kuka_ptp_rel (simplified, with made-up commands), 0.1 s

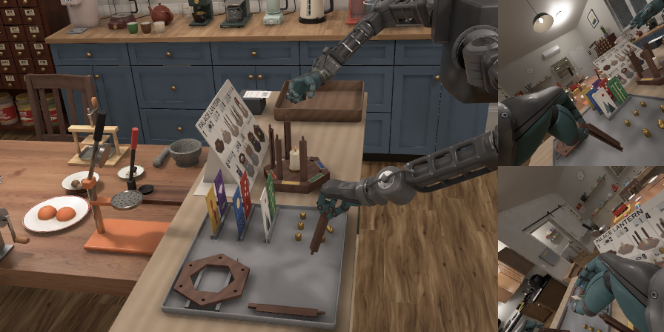R joints 67 66 -95 114 29 13 129, 492 -89 315, -13 98 -14, 99 11 -10, 28, tips 15 26 125, 23 68 125, 6 68 125, -10 41 66. L joints 75 104 -111 120 20 7 51, 424 402 198, 37 -20 -91, -82 39 -42, 0, tips 15 -37 124, 16 -58 125, 7 -45 63, -10 -43 56. Torso joints 514. Base. Camera 435 1578 988, 13 -87 -48, -99 -11 -7

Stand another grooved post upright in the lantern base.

R: PTP_REL {A1 -0.02, A2 -1.26, A3 -0.45, A4 -2.23, A5 -0.72, A6 4.17, A7 0.39}
R: GRIP(27.2)
L: PTP_REL {A1 -0.86, A2 -1.98, A3 -0.19, A4 -2.71, A5 -1.37, A6 8.33, A7 -4.15}
L: GRIP(0.2)
SET_torso({t1 -1.0})
